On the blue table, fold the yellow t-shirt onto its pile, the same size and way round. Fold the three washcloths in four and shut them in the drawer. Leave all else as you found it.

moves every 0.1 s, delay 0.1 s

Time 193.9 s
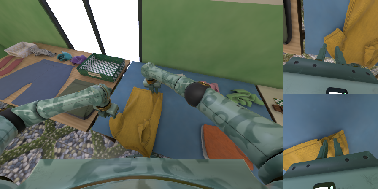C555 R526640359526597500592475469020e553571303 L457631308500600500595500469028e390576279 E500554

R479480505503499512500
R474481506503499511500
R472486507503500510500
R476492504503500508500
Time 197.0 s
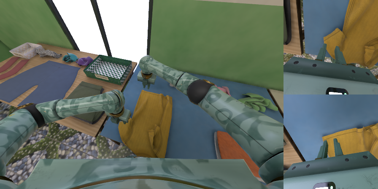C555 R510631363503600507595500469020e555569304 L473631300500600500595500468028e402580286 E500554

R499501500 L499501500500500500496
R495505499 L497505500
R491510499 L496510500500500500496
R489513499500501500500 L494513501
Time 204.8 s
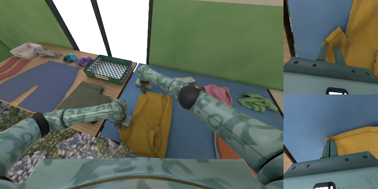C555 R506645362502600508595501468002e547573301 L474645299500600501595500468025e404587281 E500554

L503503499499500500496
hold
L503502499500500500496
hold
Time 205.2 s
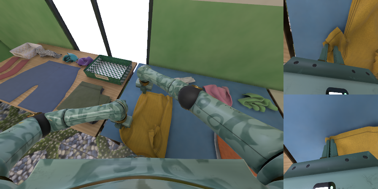C555 R506645362502600508595501468002e547573301 L474646298500600500595500468019e404588281 E500554

L503502499500500499496
L503502499
L503503499499500500497
L503503499
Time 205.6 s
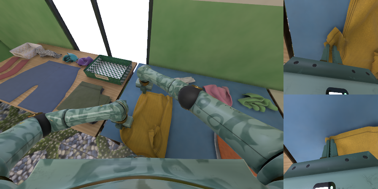C555 R506645362502600508595501468002e547573301 L475645298500600501595500468011e405588281 E500554

L502502499500500500497
L502502499
L503503499
hold
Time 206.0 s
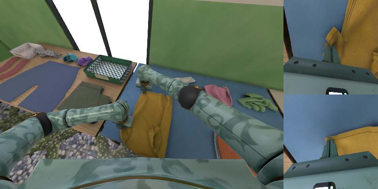C555 R506645362502600508595501468002e547573301 L476645298500600501595500468004e406588281 E500554

L502502499
L502502499499500500490
hold
hold
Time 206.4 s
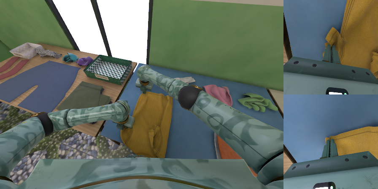C555 R506645362502600508595501468002e547573301 L477645298500600500595500468004e406588282 E500554

L501503500
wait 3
R504503498 L501496499
R505498497 L502490499
R506492497499500499500 L504482499
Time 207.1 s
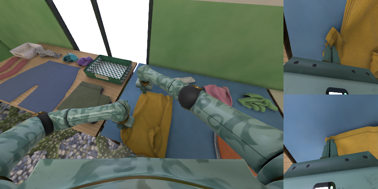C555 R507645362502600508595500468002e547573301 L477645297500600500595500468004e406588282 E500554

R506485497 L506475497
R506483497500500502500 L510474496500500501500
R508486497501500503500 L514477495500500502500
R510490497501500504500 L518481494501500502500
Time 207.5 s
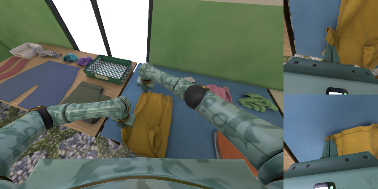C555 R509639361502600508595501468002e555573302 L480635296500600500595500468004e408584287 E500554

R511492497501500505500 L520484492501500503500
R511494496501500507500 L522488491501500504500
R511496496502500508500 L524492491501500504500
R512498496503500508500 L525495492501500505500
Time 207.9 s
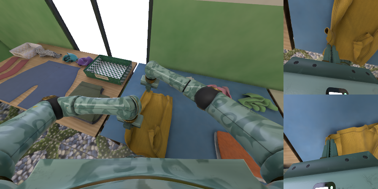C555 R513636360494599510594509468002e566575301 L488628293495600502595505468004e419579295 E500554

R512499496503500508500 L525498492501500505500e538495511
R512502495502499509500 L525503491502500505500e538499506
R512504496502499509500 L524507491502500506500e538499503
R512505496503500509500 L522510493502500507500e537499500
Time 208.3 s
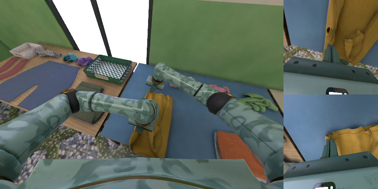C555 R519635358482597514593522469002e578579296 L499628289487599504594513469004e435577300 E500554

R511507496503500510500 L520513494503500507500
R510510497503499510500 L518517494503501506500
R508511498503500509500 L515519496502501506500
R505509498502500506500 L509516497502500504500
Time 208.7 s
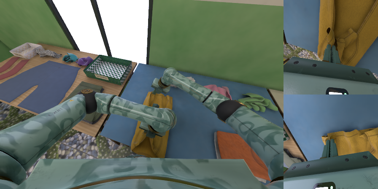C555 R524639357468593518589536471002e587583290 L508634286477597508592524469004e450577299 E500554

R503505499502500504500 L505510498502500502500
R501503499
L500501500
hold
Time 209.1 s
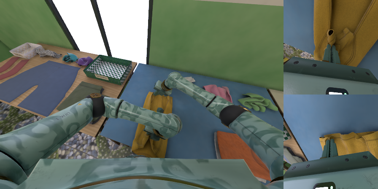C555 R525642356462590521586543473002e590585286 L511639286473596510591529469004e456580297 E500554

hold
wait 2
L500500500500500501500
hold
hold
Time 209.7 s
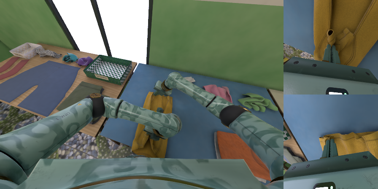C555 R525642356462590521586543472002e590585286 L511639286472596510591529469004e456580297 E500554

hold
R502496499 L501500499500500499500
R505494498500500501500 L503500498
R509496497 L505500498499500498500
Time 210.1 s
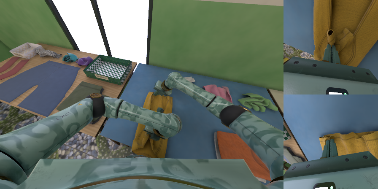C555 R526641356462590521586543472002e590585286 L511639286473596510591529469004e456580297 E500554

R511499497 L506500499499500498500
R511502497 L504501499500500498500
R508503497 L503501498
hold
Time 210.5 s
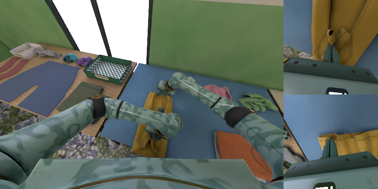C555 R530641355461590521586544472002e594585284 L513639285475596509591526469004e456581296 E500554

hold
L500500500
hold
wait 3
R501500499500499500510 L500500499499500500515
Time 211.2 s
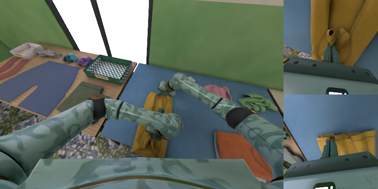C555 R531641355461590521586543472002e594585284 L514639285476597509592526469004e457581296 E500554

R502499499500500499500 L502500499499500499508
R503498499499500498508 L504500499500500499517
R504498498499500496500 L506499498500500497500
R506498498498500494500 L508499497499500495500
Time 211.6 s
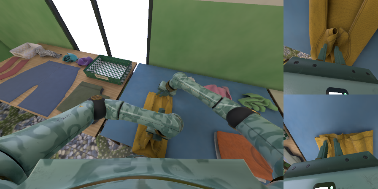C555 R532641354463591520587541473020e595584284 L515640285477597508592524469024e457581295 E500554

R507497497497500492500 L510499497498500494500e498509494
R507495497497500491500 L511499497498500494500
R507493497497501490500 L512499496498500494500
R507491497496501490500 L512497496497500493500
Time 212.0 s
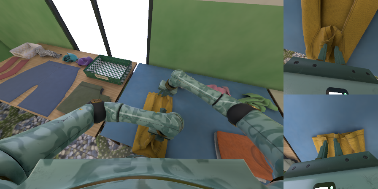C555 R535639353475595517591529471020e594582287 L520639284485599505594515468024e456584293 E500554

R507488497496500490500 L511495497498500493500
R508486497497500490500 L509492498498500493500
R508484496497500490500 L506486500498500493500
R508483495496501490500 L503481501498499494500
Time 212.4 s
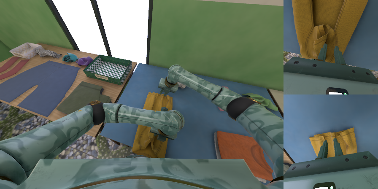C555 R538634352489599512594514469020e593578291 L524636282496600501595504468024e455586292 E500554

R506487496497503493500 L499484504499497497500
R506492495498507497500 L495489507500495499500
R509492494497511499500 L492489509500491500500
R511491493497514499504 L489487512500488500500e489493508
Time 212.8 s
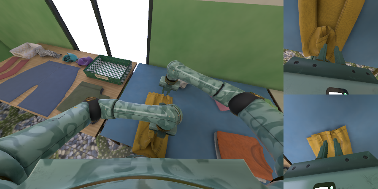C555 R542629350498600508592505461020e593574293 L523630285500600500596500474024e452583295 E500554

R511491492497516499500 L486488513500486500500
R511492491498516499500 L485489514500485500500
R511494491498516499500 L484491515500485501500
R511496491499516499500 L484494516500485501500
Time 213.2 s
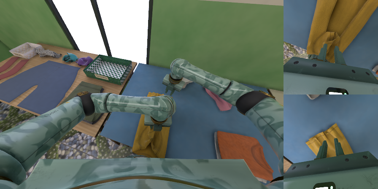C555 R547625346501600505580503440024e598571293 L517624291501600500600499495024e446579299 E500554

R511497491500516500500 L483496516500485500500
R511498491500516501500 L481497516500485500500
R510499490499516501500 L480497517500484500500
R510498490499516500500 L479497517500484500500e479497500
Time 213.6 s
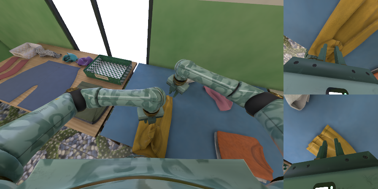C555 R551624342501600505563503422024e603569290 L509623298500600500598500518024e438576301 E500554

R510498490500515500500 L479498517500484500500
R510499490500515500500 L478499517500484501500
R509499490500514501500 L478498518500484501500
R508499490500514501500 L477498518500484500500
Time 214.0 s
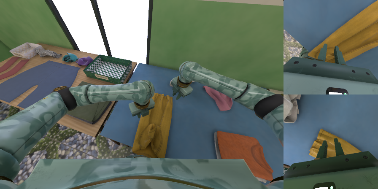C555 R556624338502600505543503410024e608568287 L500622306500600500591500542024e429574301 E500554

R509499490500514500500 L477499517500484500500
R508499490500513500504 L477500516500485500504
R505500492500510500500 L483500513500488500500
R504500495499506500500 L490499508500493500500
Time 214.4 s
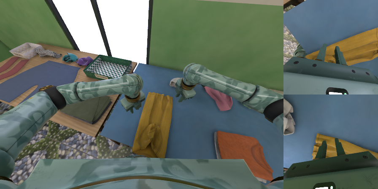C555 R559624334502600505524504403028e612566283 L490622314501600500578500562028e419572300 E500554

L495499504500497501500
hold
hold
hold
hold
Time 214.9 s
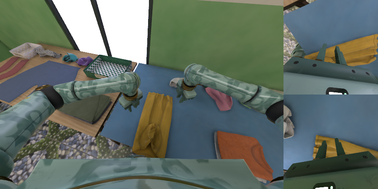C555 R560624333502600504521503402028e613566283 L488622315500600500576500566028e417571300 E500554

hold
B500501496
B500504483
B500507466
B501510451
B501513441
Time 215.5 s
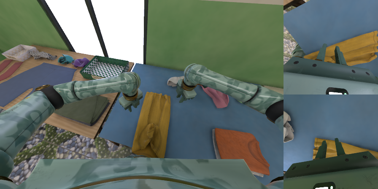C555 R560624333502600504521503402028e613566283 L488622315500600500576500565028e418571300 E500554

B501514437
B501513440
B501511448
B500508462
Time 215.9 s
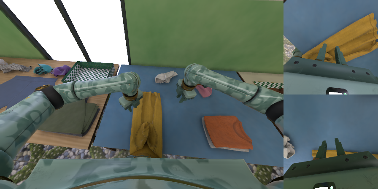C555 R560624333502600504521504402028e613566283 L488622315500600500576500565028e418571300 E500554

B500504480
hold
hold
hold
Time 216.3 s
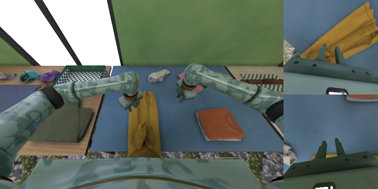C555 R560624333502600504521504402028e613566283 L488622315500600500576500565028e418571300 E500554

hold
R495499503500501500500 L498500504500496500500
R490500507499502500500 L496500509500492500500
R484500512499503500500 L494500516500488500500
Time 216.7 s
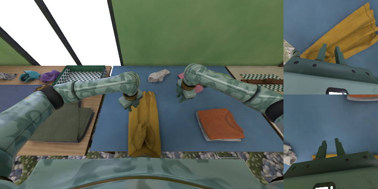C555 R559624334502600504520504402028e612566284 L488622316500600500574500567028e417571300 E500554

R479500515499504501500 L493500521500485500500
R476501516499504501500 L492501523501484500500
R476501516499504500500 L493501524501483500500
R475501516499504500500 L493502525500483500500
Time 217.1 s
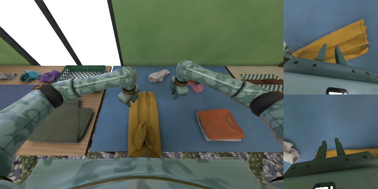C555 R551624340501600502515501401028e604567290 L485622325500600500558500581028e417569301 E500554

R474502516500504501500 L494503526500484500500
R473502516500505501500 L495504528501484500500
R473503516500505500500 L496504529501483500500
R472505516501504500500 L496506529501483500500
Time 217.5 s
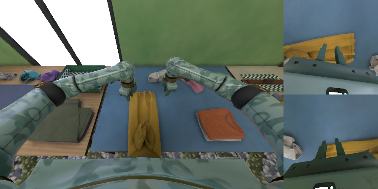C555 R539625347500600500508500400028e592568297 L483624336500600499536501593028e419568302 E500554

R472508516501504500500 L497510530501484500500
R473516515501504500500 L497518530501485500500
R475523513501504500500 L498525528501486500500
R481521509501503500500 L499523521501490500500
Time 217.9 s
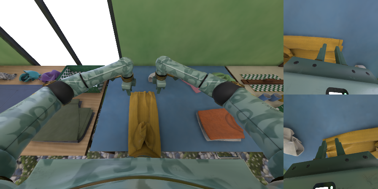C555 R527629354500600499502499400028e577569302 L481629350500600499512501599028e426569303 E500554

R489514505 L500515512501495500500
R496506502 L501506505501498500500
hold
R500500500
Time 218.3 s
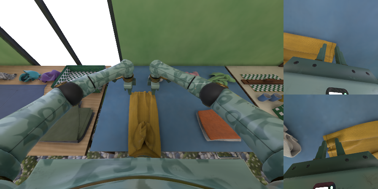C555 R521636357500600500499500400028e568571302 L481636356500600499501501600028e433571303 E500554

L500500499
hold
hold
R501499499
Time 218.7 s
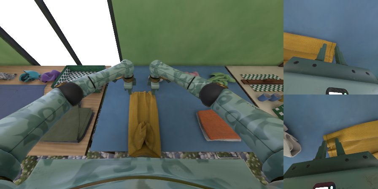C555 R521636357500600500499500400028e568571302 L481636356500600500501500600028e433571303 E500554

hold
hold
hold
R501507500 L501507498
R503514500 L501514498
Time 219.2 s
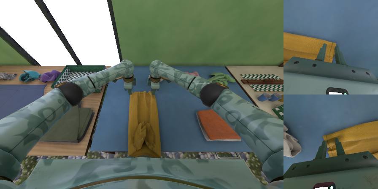C555 R522636357500600500499500400028e568571302 L481636356500600500501500600028e432571303 E500554

R504517501 L501517498
R503516501 L500515498
R501510500 L500510498
hold
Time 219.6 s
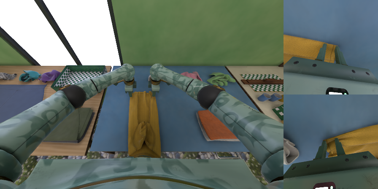C555 R523643358500600500499500400028e566574301 L481643355500600499501501600028e435574302 E500554

hold
L500499500
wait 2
L500499500
hold
L500499500
hold
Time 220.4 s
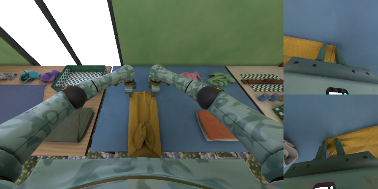C555 R523644358500600500499500400028e566574301 L481644356500600500501500600028e435574302 E500554

hold
R501501499 L500500500
R501504499 L500501500
R500506500 L500502499
R500507500 L500503499
R500508499 L500503500
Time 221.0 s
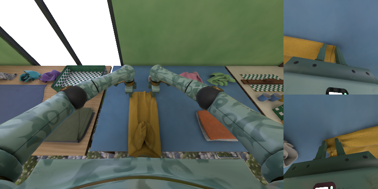C555 R523645358500600500499500400028e566574301 L481644356500600500501500600028e435574302 E500554

R500509499 L500503501
R500508499 L500503501
R501507499 L500503501
L499503500
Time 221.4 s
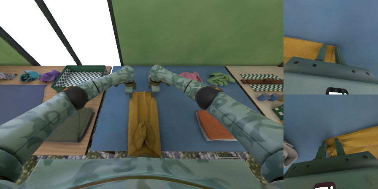C555 R523645358500600500499500400028e565575302 L481645356500600500501500600028e436575302 E500554

L499503500
R500506499500501500496 L499503500500500500495
R500506498 L499502499
R500507498501500499495 L499503498500500500496
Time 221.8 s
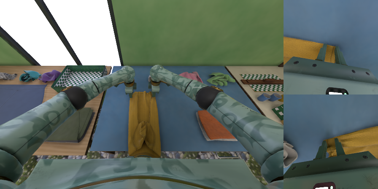C555 R523645358500600499499499400024e565575302 L481645356500600500502500600023e435575302 E500554

R500507497 L500503497
R501506497500500500496 L500503497499500500496
R501507496 L500503497
R500507496500500500496 L499503497499500500496
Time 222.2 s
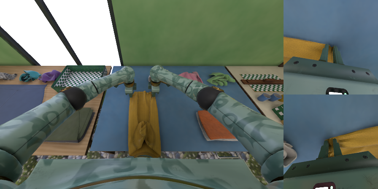C555 R523645357500600500499500400016e567575301 L481645355500600501502499600015e434575302 E500554

L499503496
R501507496500501499497 L499503496500500501497
R501507495 L499503496
R501507496500500499497 L500503497499500500497
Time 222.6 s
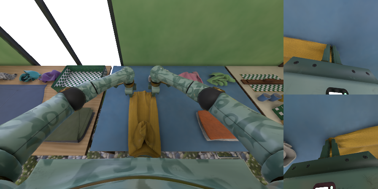C555 R523645357500600500499500400008e568575301 L481645354500600501502499600007e433575301 E500554

R501507495 L500503497
R501507495 L499503496
R501507495 L499503496
R501508495
